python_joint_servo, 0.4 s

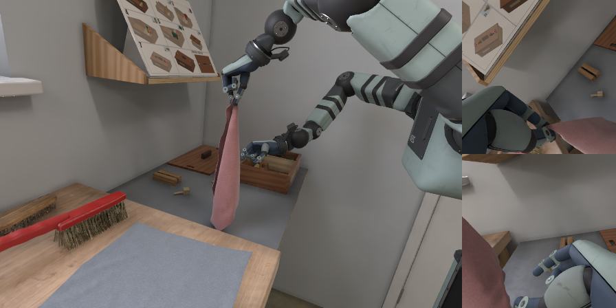R joints 102 45 32 110 -30 19 -16, 538 -89 970, 16 89 -43, 98 -18 -1, 19, tips 13 17 105, 13 62 105, 6 36 62, -8 34 56. L joints 123 14 85 83 83 4 -22, 561 46 1168, 0 0 -100, -100 0 0, 0, tips 13 -35 105, 14 -44 106, 5 -38 53, -8 -36 47. Torso joints 774. Base. Camera 308 689 1259, 34 -88 -32, -92 -39 10
right.servo_j([1.785, 0.780, 0.567, 1.919, -0.523, 0.327, -0.279])
right.gripper.move(0.019)
right.move_thumb(0.013, 0.017, 0.105)
right.move_index(0.013, 0.062, 0.105)
right.move_middle(0.006, 0.036, 0.062)
right.move_ring(-0.008, 0.034, 0.056)
left.servo_j([2.141, 0.247, 1.482, 1.444, 1.450, 0.062, -0.377])
left.gripper.move(0.000)
left.move_thumb(0.013, -0.035, 0.105)
left.move_index(0.014, -0.044, 0.106)
left.move_middle(0.005, -0.038, 0.053)
left.move_ring(-0.008, -0.036, 0.047)
torso.move(0.774)
base.move(0.000, 0.000, 0.000)

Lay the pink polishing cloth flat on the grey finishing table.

right.servo_j([1.809, 0.834, 0.534, 1.929, -0.530, 0.277, -0.299])
right.move_thumb(0.012, 0.017, 0.105)
right.move_index(0.013, 0.062, 0.106)
right.move_middle(0.006, 0.037, 0.062)
left.servo_j([2.141, 0.247, 1.482, 1.442, 1.449, 0.062, -0.379])
left.move_thumb(0.014, -0.051, 0.099)
left.move_index(0.017, -0.028, 0.099)
